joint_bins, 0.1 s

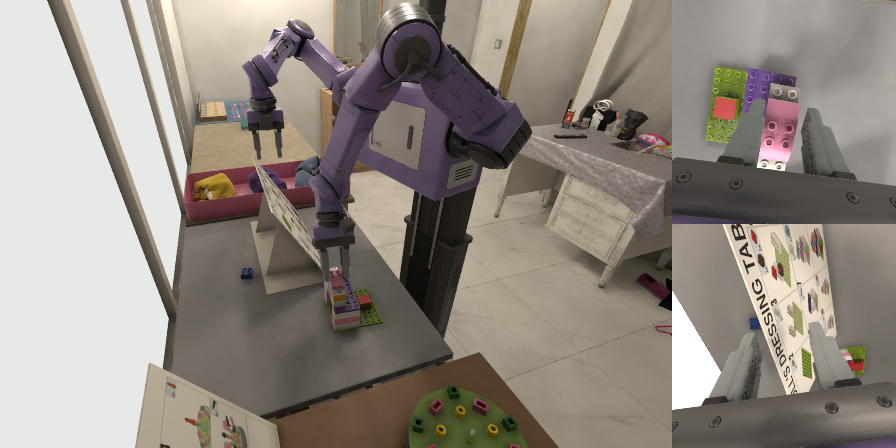R joints 161 56 31 129 -33 -91 6, 381 -240 344, 0 0 -100, -95 32 0, 47. L joints 133 -8 33 119 -53 -52 -4, 379 114 148, 12 35 -93, 95 -32 1, 37. Torso joints 825. Base. Camera 707 629 667, -46 -72 -53, -84 54 0

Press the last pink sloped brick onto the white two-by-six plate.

128 128 128 128 128 128 128 129 127 133 128 128 129 128 123 102 128 128 128 128
